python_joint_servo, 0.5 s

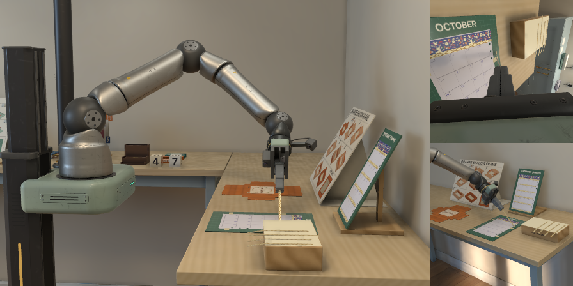R joints -43 59 -52 98 -10 44 14, 576 -102 894, 0 -77 -64, -1 -64 77, 0. Torso joints 510. Camera 545 -1537 1178, -9 99 -12, 100 9 0
arm.servo_j([-0.752, 1.035, -0.914, 1.713, -0.171, 0.769, 0.253])
arm.gripper.move(0.000)
torso.move(0.510)

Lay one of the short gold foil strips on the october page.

arm.servo_j([-0.790, 1.096, -0.875, 1.677, -0.140, 0.799, 0.315])
